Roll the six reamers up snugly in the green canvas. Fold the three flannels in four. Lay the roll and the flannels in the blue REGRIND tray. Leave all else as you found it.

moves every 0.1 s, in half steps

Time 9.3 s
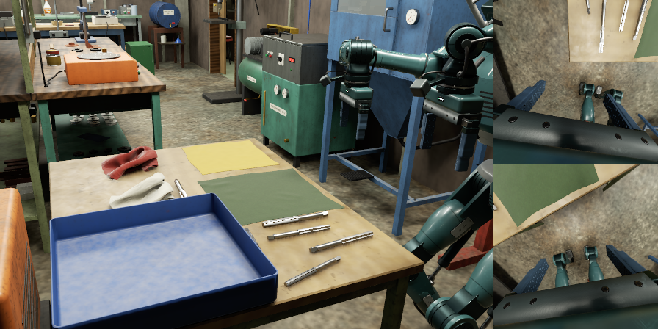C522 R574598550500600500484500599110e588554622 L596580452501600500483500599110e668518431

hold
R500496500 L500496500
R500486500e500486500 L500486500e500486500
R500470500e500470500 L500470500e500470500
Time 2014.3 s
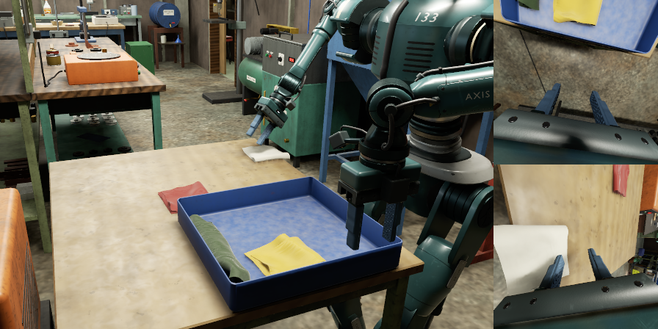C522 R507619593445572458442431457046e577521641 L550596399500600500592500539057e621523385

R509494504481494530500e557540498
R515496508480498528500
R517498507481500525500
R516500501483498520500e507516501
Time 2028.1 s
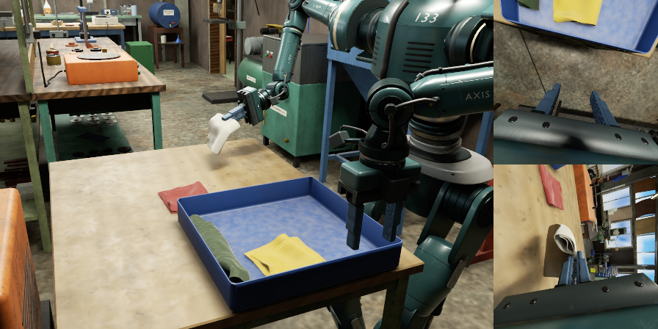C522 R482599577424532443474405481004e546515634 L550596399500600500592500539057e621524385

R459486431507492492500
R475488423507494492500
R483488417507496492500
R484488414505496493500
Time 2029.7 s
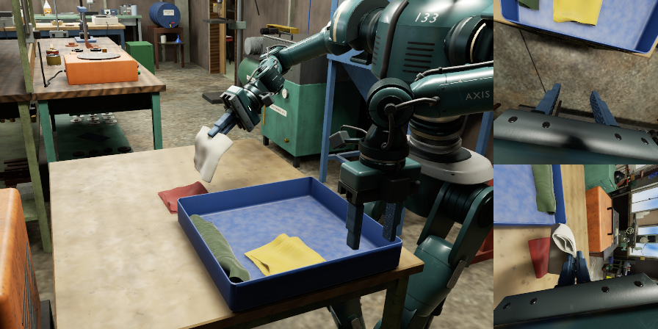C522 R480590508433555450456417467004e522563610 L550596399500600500592500539057e621524385

R533494419504512494500
R535500422504512496500
R538508425504514496500
R539516427503516496500
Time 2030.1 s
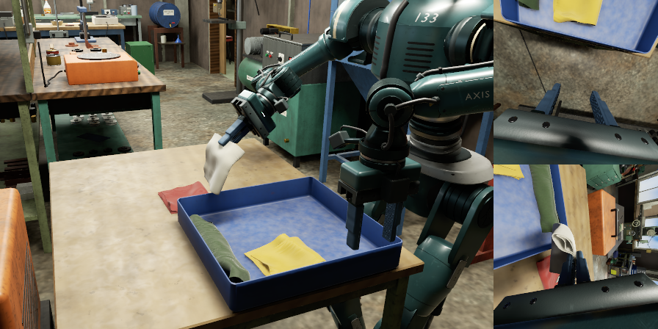C522 R487590491431559458449419469004e517575586 L550596399500600500592500539057e621524385

R541522430501518497500
R541526435501518497500
R535532444501514497500
R527540460502510499500
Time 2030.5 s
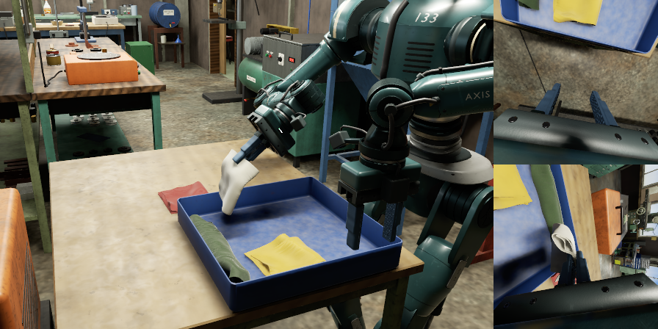C522 R495594479428561466445421475004e520584565 L550596399500600500592500539057e621524385

R520546477
R513548489
R508546498499500498500
R507540501
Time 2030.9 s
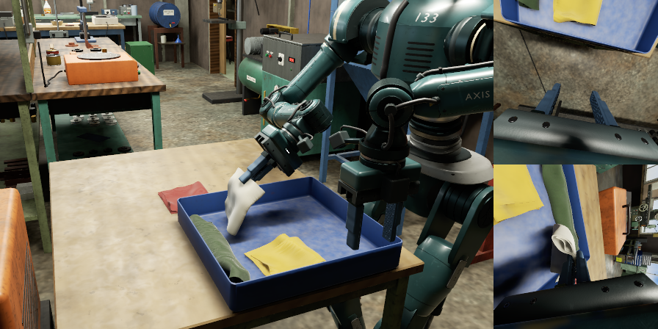C522 R498604474427561469444421476004e524587563 L550596399500600500592500539057e621524385

R511536504
R514532506
R520530508
R522528509
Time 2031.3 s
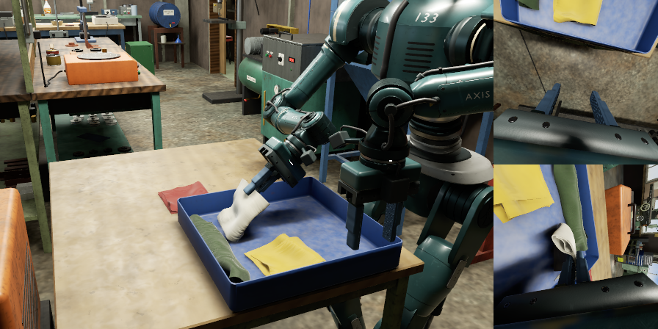C522 R501612475428562469443421476004e527590565 L550596399500600500592500539057e621524385

R523526511502500499500
R523524511501500497500
R522526509501500497500
R522526509501500497500
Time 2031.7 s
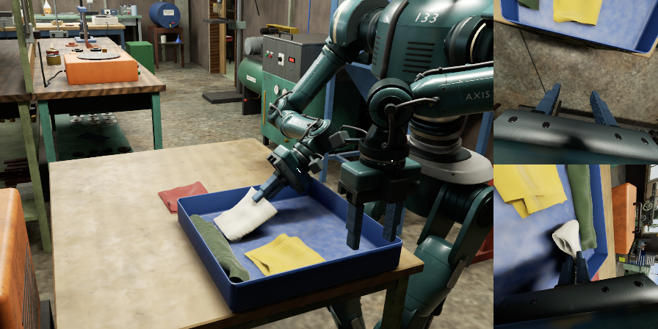C522 R506618477428563469442422476004e529592566 L550596399500600500592500539057e621524385

R520524508501500497500
R517520507501500497500
R512514505
R506508504
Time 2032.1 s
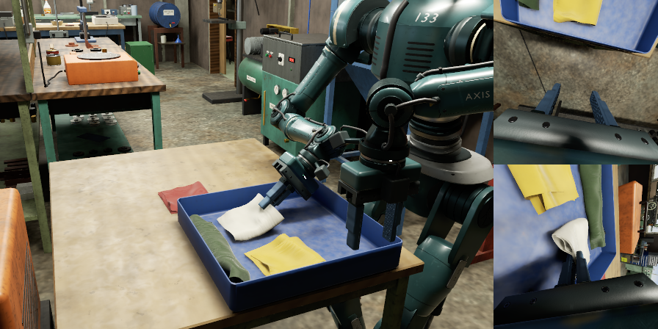C522 R510622479429564470441423475004e532593568 L550596399500600500592500539057e621524385

hold
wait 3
R500500500
R500502500501500497500
R502508499
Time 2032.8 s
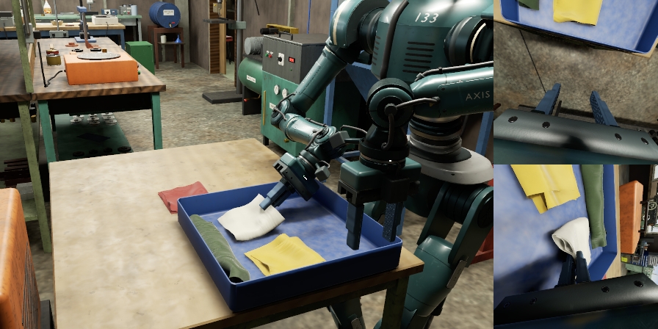C522 R510623479430564470441424475004e532593568 L550596399500600500592500539057e621524385

R503512501502500495500
R505516502504500494500
R505518502504500494500
R504518500504502494500
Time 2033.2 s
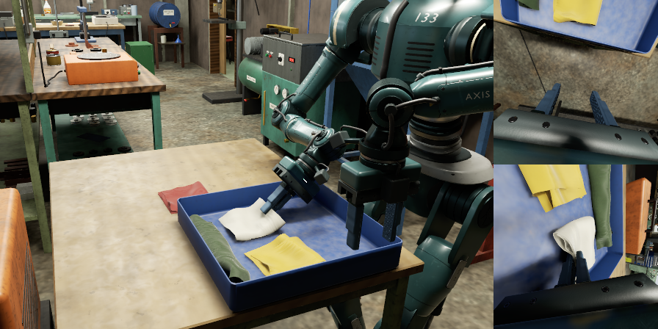C522 R511626479432567471438426473004e532594568 L550596399500600500592500539057e621524385

R503516501502502495500
R503510501500500496500
R501504502
hold
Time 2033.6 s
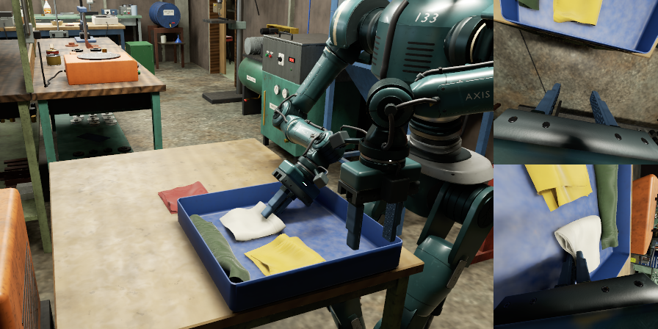C522 R512628479434570472436428473004e533594568 L550596399500600500592500539057e621524385

hold
hold
hold
R500500500502500499517
hold
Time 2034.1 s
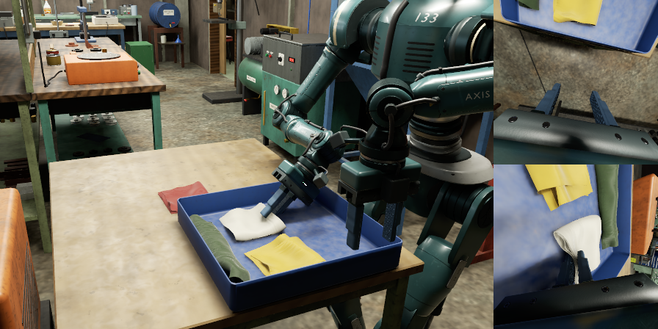C522 R512628480434570472435429473014e533594568 L550596399500600500592500539057e621524385

R500498500
R500496500
hold
R503496501501500497500
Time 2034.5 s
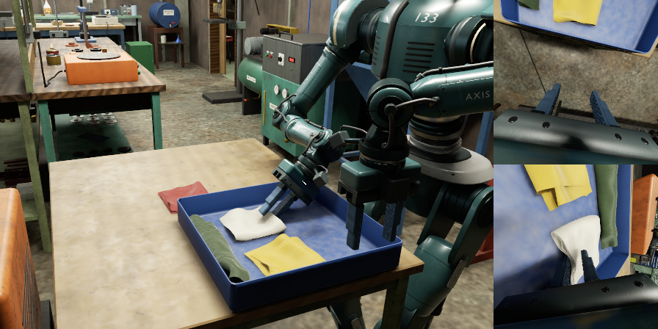C522 R512628480434570473435429473021e533594568 L550596399500600500592500539057e621524385

R512496505504498494500
R522498509505498488500
R531498513506500486500
R537496515506500486500
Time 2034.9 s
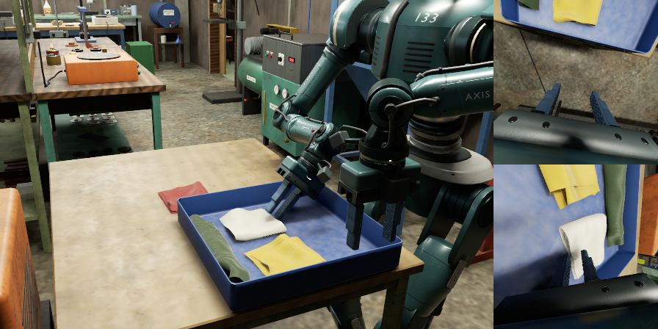C522 R517627482441577475430436470021e533594568 L550596399500600500592500539057e621524385

R535490516507500483500
R530484514507498483500e496496496
R518474509509494482500
R508466507511492481500
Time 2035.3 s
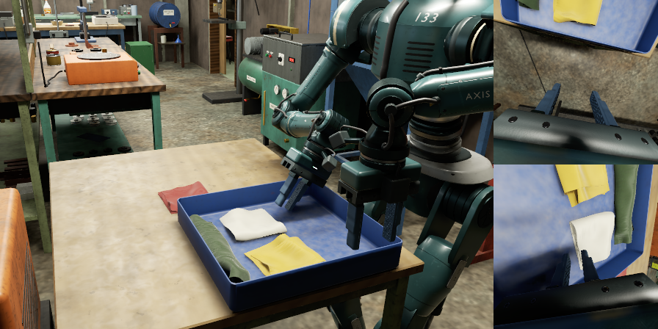C522 R522624484450584478424445465021e532594567 L550596399500600500592500539057e621524385

R504460504510492479500
R502462504508492480500
R502470504506494486500
R501482502505496493500
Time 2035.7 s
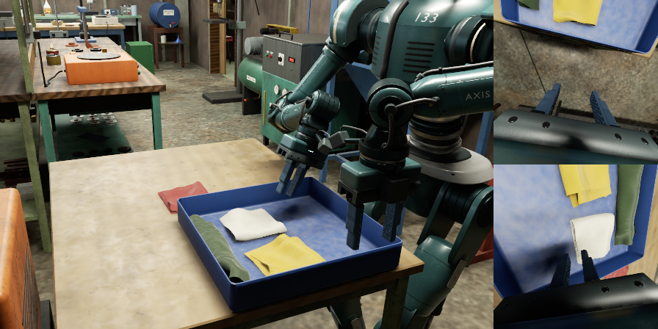C522 R523616485464591481420459457021e529592565 L550596399500600500592500539057e621524385

hold
hold
hold
hold
R498500501499498498534
